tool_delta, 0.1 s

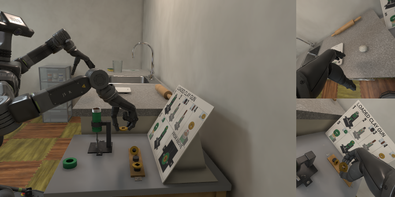R -84 303 807, 1 100 0, 88 -1 47, 31, tips 15 22 125, 24 68 126, 6 67 125, -10 42 58, -22 41 53. L -369 155 1266, 0 100 0, -88 0 -48, 96, tips 15 12 123, 21 -106 124, 4 -106 125, -13 -107 122, -28 -104 102. Camera 437, 1 23 97, 100 -3 0

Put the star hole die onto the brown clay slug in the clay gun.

R532482467501501479485t501509498i499496499m500497499r500500500l500501500 L500500500500500500500
